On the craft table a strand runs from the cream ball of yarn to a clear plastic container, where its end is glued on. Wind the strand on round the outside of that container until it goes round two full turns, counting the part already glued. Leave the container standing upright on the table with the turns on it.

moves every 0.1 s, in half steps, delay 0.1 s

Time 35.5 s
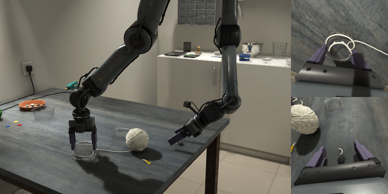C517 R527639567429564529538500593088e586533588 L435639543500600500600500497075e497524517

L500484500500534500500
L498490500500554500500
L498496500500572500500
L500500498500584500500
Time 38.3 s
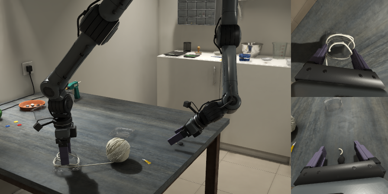C517 R527639567429564529538500593088e586533588 L423637517500600500489500599075e467512490

L494504487500530500500
hold
L500500500500504500500
hold
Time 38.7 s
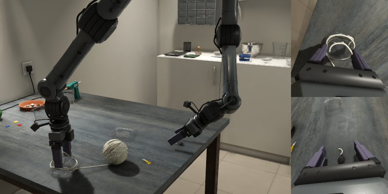C517 R527639567429564529538500593088e586533588 L422637514500600500512500599075e466511491

hold
hold
hold
L501506504500494500500
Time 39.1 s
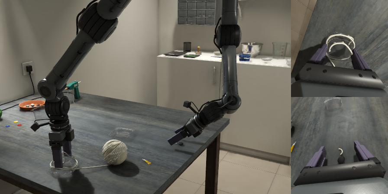C517 R527639567429564529538500593088e586533588 L422637514500600500512500599075e466511491

L501510506500486500500
L504508514500470502500
L505502517498454502500
L507500521498436500500
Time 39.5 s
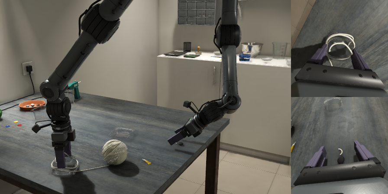C517 R527639568429564529538500593088e586533588 L423639516500600500495500600075e467512495

L509500533500422500500
L514500536502414500500
L515500534502410500500
L513500532500410500500
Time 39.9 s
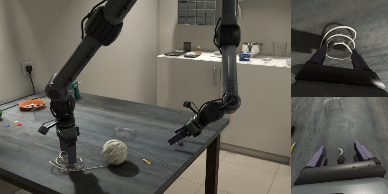C517 R527639567429564529538500593088e586533588 L425639523500600500439500579075e469514495

L513500534500410500500
L514500536500410500500
L515500534500410500500
L515500534500410500500
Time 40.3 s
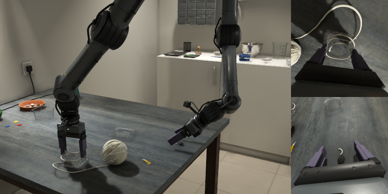C517 R527639567429564529538500593088e586533588 L428639530500600500402500521075e473517496

L518500536500410500500
L518500536500410500500
L518500536500410500500
L517500534500410500500
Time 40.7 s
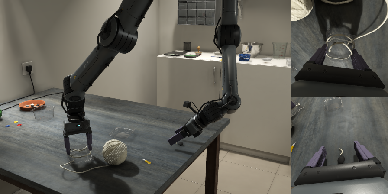C517 R527639567429564529538500593088e586533588 L432639539500600500416500445075e482522498

L519502533500410500500
L520500535500410502500
L522500535500410502500
L521500531500416500500
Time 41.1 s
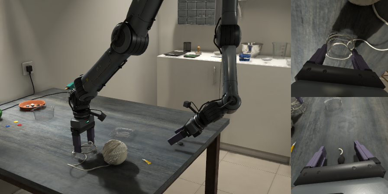C517 R527639567429564529538500593088e586533588 L436639546500600500464500407075e488525502

L517500530500424500500
L514500524500436500500
L513500518500452500500
L508494513498474500500
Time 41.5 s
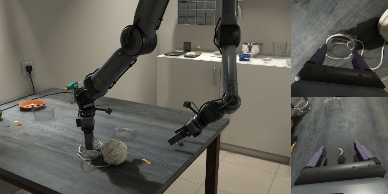C517 R527639567429564529538500593088e586533588 L440639552500600500522500402076e496526509

L502484514498490500500
L499472516500496500500
L499462518500496500500
L500452524500496500500
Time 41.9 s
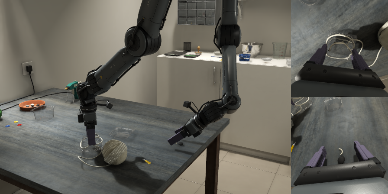C517 R527639567429564529538500593088e586533588 L441634555500600500527500404075e498527510

L499442531500496500500
L497432531500496500500
L497428531
L494424529500498500500
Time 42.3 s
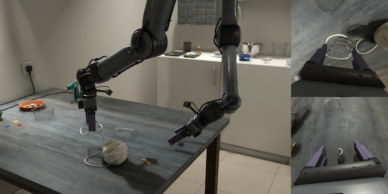C517 R527639567429564529538500593088e586533588 L440620562500600500530500405075e503529509

L493420531
L491416532
L489410532
L487406530
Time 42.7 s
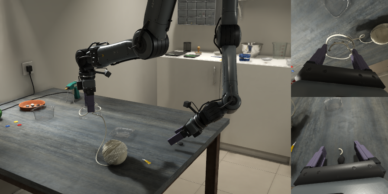C517 R527639567429564529538500593088e586533588 L438599570500600500531500405075e504529509

L487404530
L488412528
L490422524
L493442517
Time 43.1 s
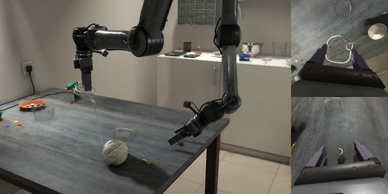C517 R527639567429564529538500593088e586533588 L436582575500600500531500405075e500527511

L494460513500500500507
L497478507
hold
L500500500500500500507
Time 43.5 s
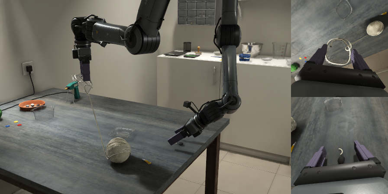C517 R527639567429564529538500593088e586533588 L435574577500600500531500405074e497526513

L500502500500500500507
hold
hold
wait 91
R506494497 L498508500
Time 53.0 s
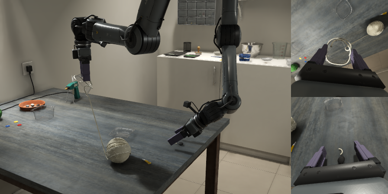C517 R527639567429564529538500593088e586533588 L435574577500600500531500405073e497526513

R511486494 L496516501
R519472493 L492526501
R521456493 L490534500
R523440492 L488542500
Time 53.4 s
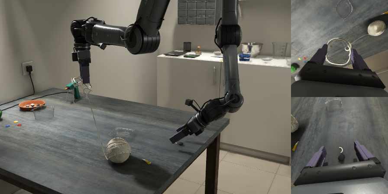C517 R531634566429564529538500593088e589533594 L433579577500600500531500405073e497525514

R521428491e524498547 L488544500500500500500
R515422492500500500500e535496541 L488544500
R512422496e542492534 L488542500
R506428499e544492523 L488540500
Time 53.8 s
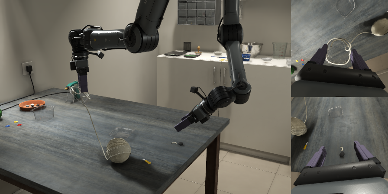C517 R535618564430565529538500593088e595532604 L431588577500600500531500405073e496524516

R502440500e543492514 L490538502
R500456500e531494507 L492530501
R500470500e521496503 L494518499
R498484500 L496510499
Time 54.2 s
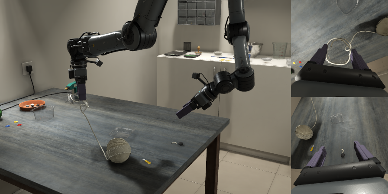C517 R536607564430565529538500593088e602531607 L429595578500600500531500405073e494523518

hold
hold
hold
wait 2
L502500498
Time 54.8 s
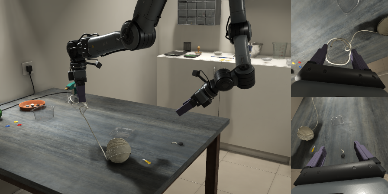C517 R535605564429564529538500593088e603531607 L428597577500600500531500405073e494523518

L504500497 B502500500
L507500495 B504500500
L509498494 B506500500
L513500492 B507500500
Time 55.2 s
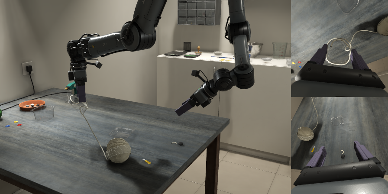C517 R534605565429564529538500593088e602531607 L428597577500600500531500405073e494524518

L515500492 B509500500
L517500489 B510500500
L517500489 B511500500
L520500489 B512500500
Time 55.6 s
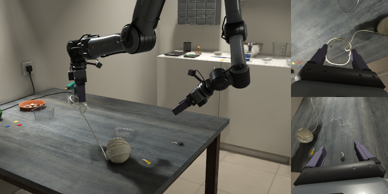C517 R530605567429564529538500593088e598531610 L428597577500600500531500405073e494526517

L524500486 B513500500
L524500486 B514500500
L524500484 B515500500
L526500484 B516500500
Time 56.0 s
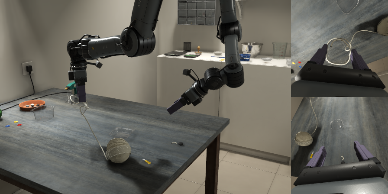C517 R526605570429564529538500593088e594531612 L429597577500600500531500405073e494528516

L526500484 B516500500
L528500483 B516500500
L528502483 B516500500
L528502483 B516500500
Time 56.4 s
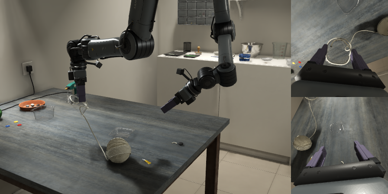C517 R519605574429564529538500593088e586531617 L429597577500600500531500405073e492531514

L526500484 B515500500
L526500484 B515500500
L524500484 B515500500
L522500486 B514500500
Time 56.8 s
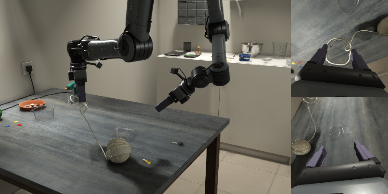C517 R514605577429564529538500593088e582531619 L429597577500600500531500405073e491532513

L522500486 B513500499
L522500486 B512500499
L519500489 B510500500
L515500492 B509500501
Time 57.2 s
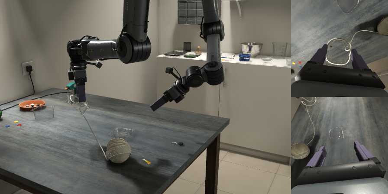C517 R509605580429564529538500592088e577531622 L428597578500600500531500405073e490533512

L515500492 B508500500
L511500492 B507500500
L507500495 B505500500
L506500497 B504500500
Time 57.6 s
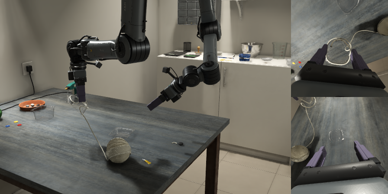C517 R506605582429564529538500593088e573531625 L428596578500600500531500405073e489533511

hold
L502502500
hold
hold
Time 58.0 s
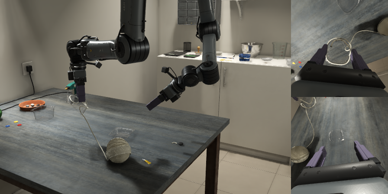C517 R505605582429564529538500593088e573531625 L428597578500600500531500405073e489533511

hold
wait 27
L500512500
L500528500
L498546502
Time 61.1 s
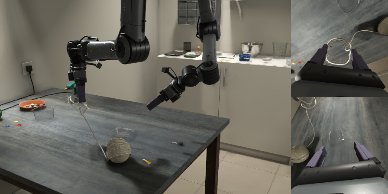C517 R505605582429564529538500593088e573531625 L428599578500600500531500405073e489533512

L499560504
L499566504
L499566504
L496566503
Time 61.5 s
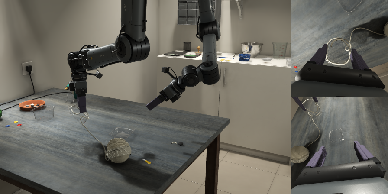C517 R505605582429564529538500593088e573531625 L428612578500600500531500405073e488533517

L498562502
L499548504
L500534502
L500524500
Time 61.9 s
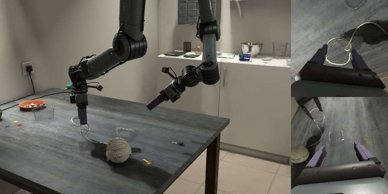C517 R505605582429564529538500593088e573531625 L428625579500600500531500405073e486532522

L500518500
L496512499
L489510496
L483510495
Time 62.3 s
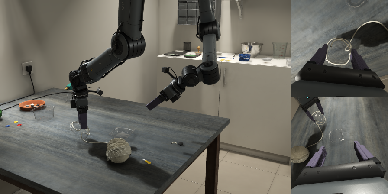C517 R505605582429564529538500593088e573531625 L427628579500600500531500405073e485531523

L479510493500500500507
L477514494
L476516492
L477518494
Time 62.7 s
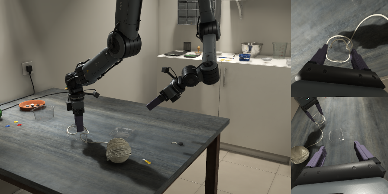C517 R505605582429564529538500593088e573531625 L422631577500600500531500405072e480530525

L479520493
L481522493
L483522495
L487518496
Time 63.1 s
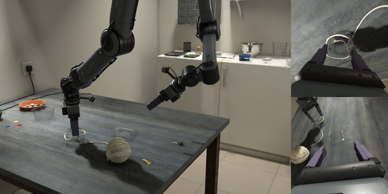C517 R505605582429564529538500593088e573531625 L418636576500600500531500405072e473528529

L493514497500500500507
L499510494498500498507
L505508493500500498507
hold
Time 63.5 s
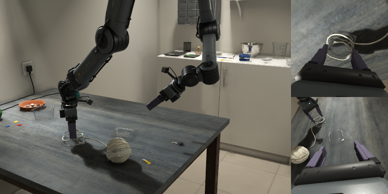C517 R505605582429564529538500593088e573531625 L416638576500600500531500405071e471527530

L503506493498498500507
L505506493498498498507
L505506493498500498507
L503504495498500498507
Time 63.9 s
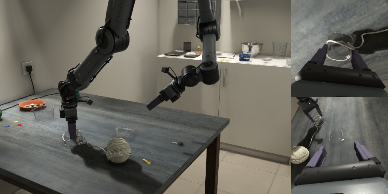C517 R505605582429564529538500593088e573531625 L416638576500600501531501405073e471528530

hold
hold
L500500500500500500507
L502502498500500500507
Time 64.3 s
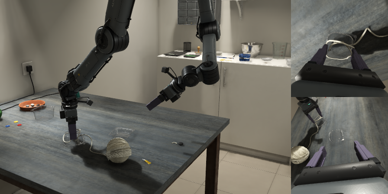C517 R505605582429564529538500593088e573531625 L416638576500600500531500405074e471527530

L502502500500500500507
L502500500500500500507
L498498502500500500507
hold
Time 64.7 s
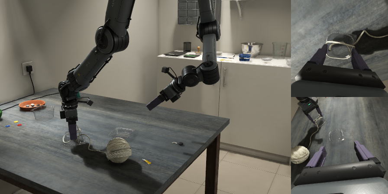C517 R505605582429564529538500593088e573531625 L416638575500600500531500405074e471527530

L498500500500500500507
hold
hold
hold
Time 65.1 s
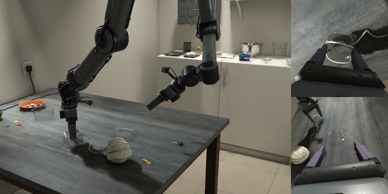C517 R505605582429564529538500593088e573531625 L416638576500600499531499405074e470527530

L502502500502500500500
hold
hold
hold
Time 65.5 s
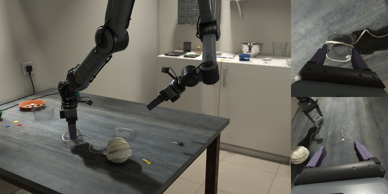C517 R505605582429564529538500593088e573531625 L416638575500600500531500405073e471527530

hold
L500500498500500500510
L500500498500500500506
L500500500
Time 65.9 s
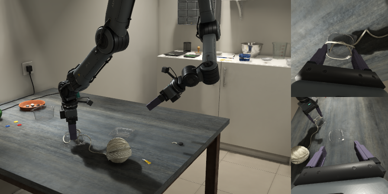C517 R505605582429564529538500593088e573531625 L416638575500600500531500405074e471527530

hold
hold
L500500500
hold
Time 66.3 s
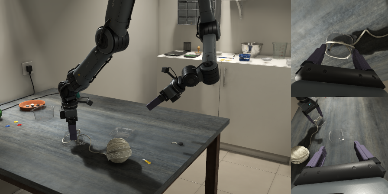C517 R505605582429564529538500593088e573531625 L416639575500600500531500405080e471527530

L502502498
hold
hold
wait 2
L498500498500504500500
